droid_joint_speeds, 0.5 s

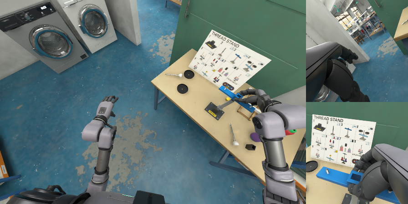R joints 8 50 122 36 -75 73, 533 -409 243, 32 42 -85, 79 -61 0, 24, tips 16 28 124, 22 67 125, 5 67 124, -12 43 55, -28 41 51. L joints -22 2 137 -5 -53 5, 408 291 119, 43 6 -90, -90 -4 -43, 96, tips 15 12 123, 26 -105 124, 5 -106 125, -16 -106 122, -40 -102 103. Torso joints 369. Base. Head 9 67. Camera 218 9 739, 39 6 -92, 16 -99 0

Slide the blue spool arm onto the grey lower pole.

[-0.08, 0.01, -0.03, -0.01, 0.13, 0.00, 0.90, 0.000, 0.000, 0.000, 0.000, 0.000, 0.000, 0.000, 0.000, 0.000, 0.000, 0.000, 0.000, 0.000, 0.000, 0.000, 0.00, 0.00, 0.00, 0.00, 0.00, 0.00, 0.00, 0.000, 0.000, 0.000, 0.000, 0.000, 0.000, 0.000, 0.000, 0.000, 0.000, 0.000, 0.000, 0.000, 0.000, 0.000, 0.000, 0.000, 0.000, 0.000, 0.00, 0.00]
